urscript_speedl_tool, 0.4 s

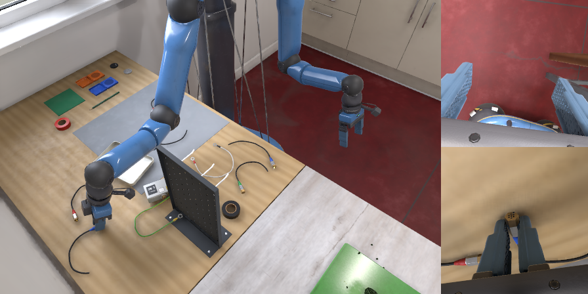R -409 922 485, -27 95 -16, 50 0 -87, 14. L 486 971 871, 17 95 -26, -74 -5 -67, 94. Base. Camera 1700, -2 76 65, 100 3 0

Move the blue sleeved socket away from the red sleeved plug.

speedl(in_tool([-0.008, 0.000, -0.036, -0.02, 0.00, -0.05]), a=5) # right
rq_move(254) # right
speedl(in_tool([0.000, 0.000, 0.000, 0.00, 0.00, 0.00]), a=5) # left
rq_move(0) # left
set_base([0.000, 0.000, 0.000])
